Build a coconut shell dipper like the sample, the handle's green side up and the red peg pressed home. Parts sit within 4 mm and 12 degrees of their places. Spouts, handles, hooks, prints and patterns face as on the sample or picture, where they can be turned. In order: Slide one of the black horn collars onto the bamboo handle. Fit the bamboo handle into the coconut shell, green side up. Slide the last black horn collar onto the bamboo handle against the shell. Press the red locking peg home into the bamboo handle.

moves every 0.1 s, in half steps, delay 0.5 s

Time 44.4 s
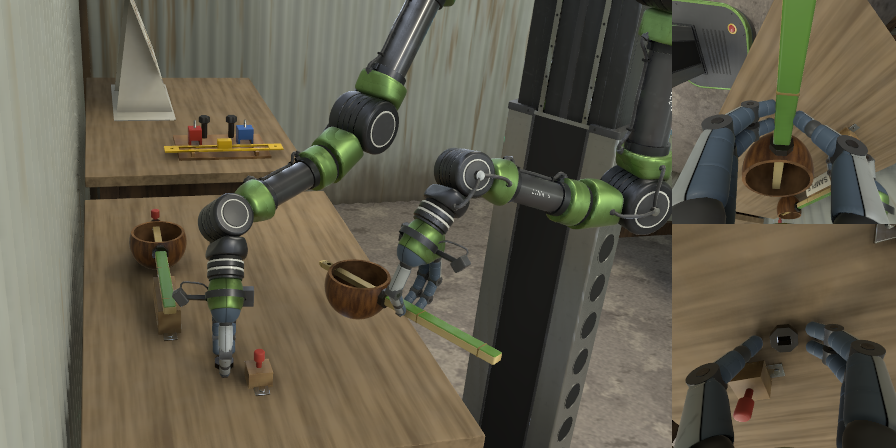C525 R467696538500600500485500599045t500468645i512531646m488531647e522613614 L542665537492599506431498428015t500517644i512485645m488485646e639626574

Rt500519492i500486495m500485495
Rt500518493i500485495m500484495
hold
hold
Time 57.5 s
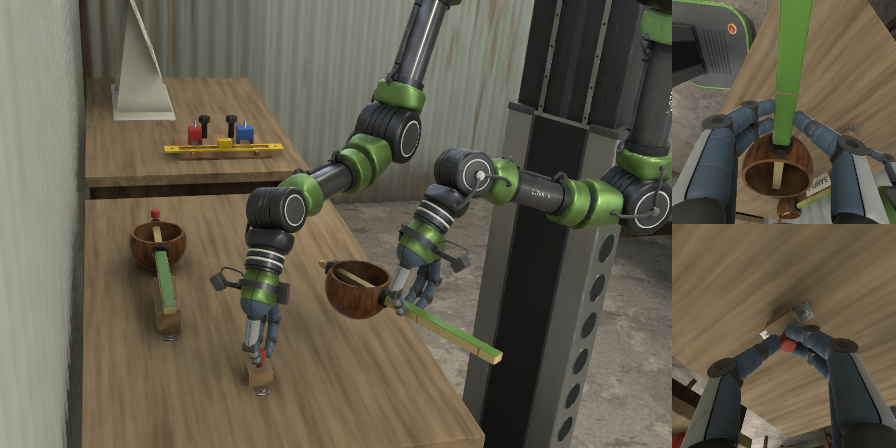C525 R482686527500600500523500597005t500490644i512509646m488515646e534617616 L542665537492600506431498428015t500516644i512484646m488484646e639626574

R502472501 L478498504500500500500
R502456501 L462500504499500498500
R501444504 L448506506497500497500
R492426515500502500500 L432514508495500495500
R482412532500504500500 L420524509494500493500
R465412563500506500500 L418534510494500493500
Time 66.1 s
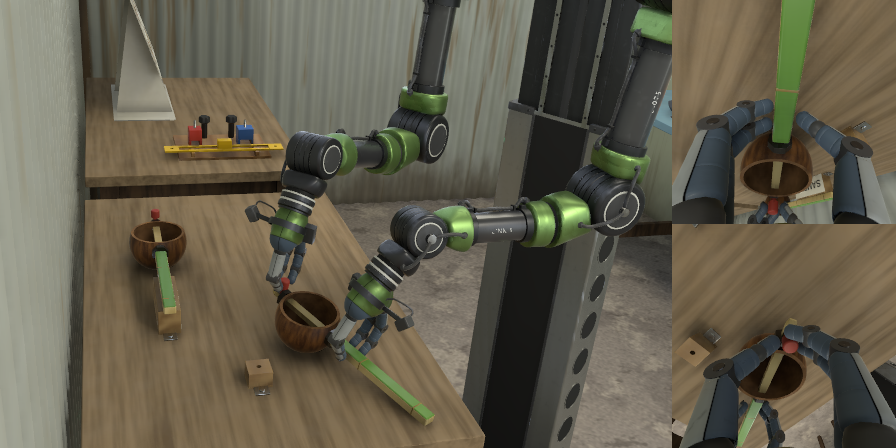C525 R489673566490598516533488594015t500485643i512511645m488522646e551626643 L520687537481597516430498428028t500523645i512479646m488479646e625626569

R502486499 L502486501
R504470499 L504470499
R505442496 L507442496
R505416495 L509418494
R506400492 L511400493
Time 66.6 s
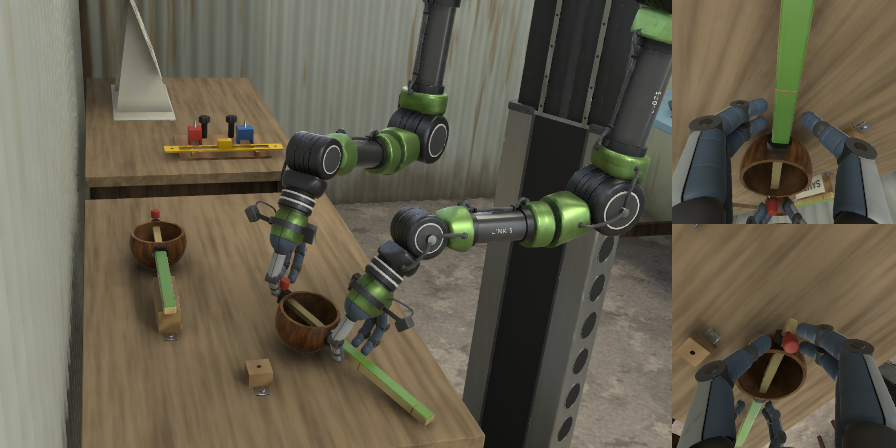C525 R489673566490598516533488594029t500477645i512522646m488524646e551626643 L520688537481597516430498428037t500528645i512474646m488474647e625626569

R506396492 L511398493
R507412494 L511412493
R505434496 L509434495
R504462499 L505460496
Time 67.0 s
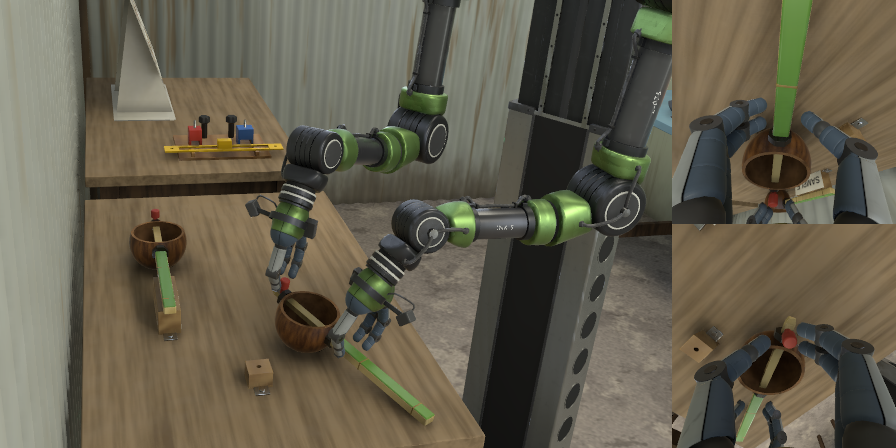C525 R489669566490598516533488594029t500476645i512522646m488523646e551626642 L521684537481597516430498428038t500528645i512473647m488473647e625626569

hold
hold
L501498502
hold
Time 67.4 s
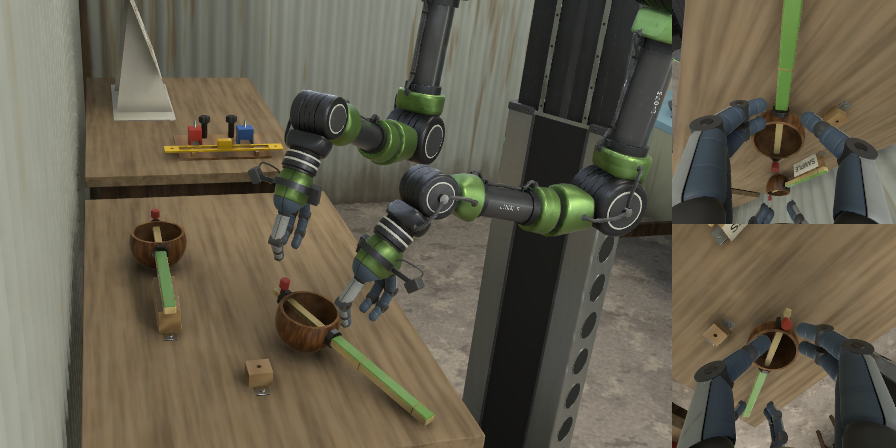C525 R490653564490598516533488594030t500476645i512522646m488523646e548625638 L522668535481597516430498428038t500528645i512473647m488473647e625626569

hold
hold
hold
hold
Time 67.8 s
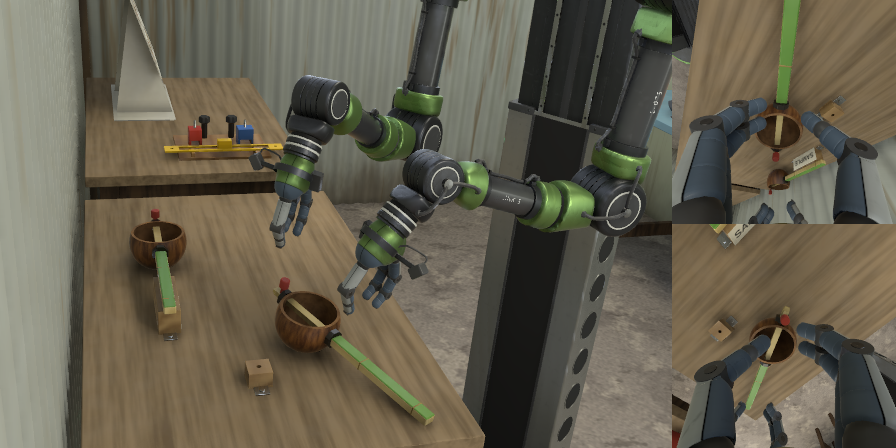C525 R490649564490598516533488594030t500476645i512522646m488523646e547625637 L523663535481597516430498428038t500528645i512473647m488473647e625626569

hold
hold
hold
hold
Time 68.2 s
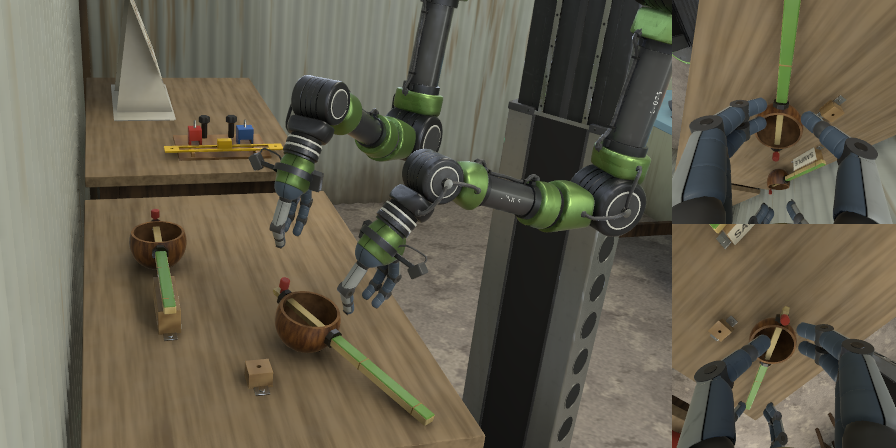C525 R490649564490598516533488594030t500476645i512522646m488523646e547625637 L523663535481597516430498428038t500528645i512473647m488473647e625626569

hold
hold
hold
hold
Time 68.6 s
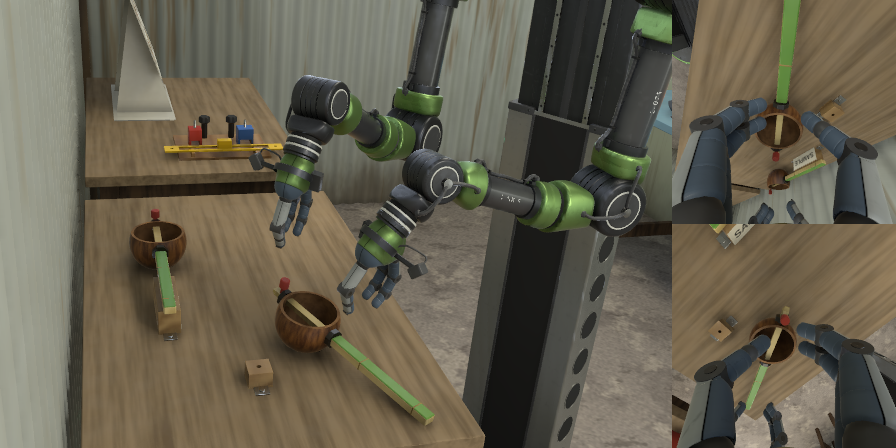C525 R490649564490598516533488594030t500476645i512522646m488523646e547625637 L523663535481597516430498428038t500528645i512473647m488473647e625626569

done
